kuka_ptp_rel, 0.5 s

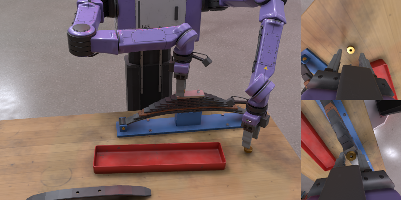R joints 86 18 89 110 -60 -108 -122, 372 27 166, 0 0 -100, -93 36 0, 39. L joints 113 21 26 81 -34 -53 86, 564 230 56, 0 0 -100, 67 -74 0, 54. Torso joints 765. Base. Camera 1518 -311 894, -82 16 -55, 19 98 0

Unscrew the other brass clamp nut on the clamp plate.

R: PTP_REL {A1 9.50, A2 -1.21, A3 -8.28, A4 0.04, A5 1.67, A6 10.92, A7 59.36}
L: PTP_REL {A1 -0.16, A2 -0.04, A3 0.01, A4 -0.11, A5 -0.03, A6 0.07, A7 -0.03}
SET_torso({t1 0.9})
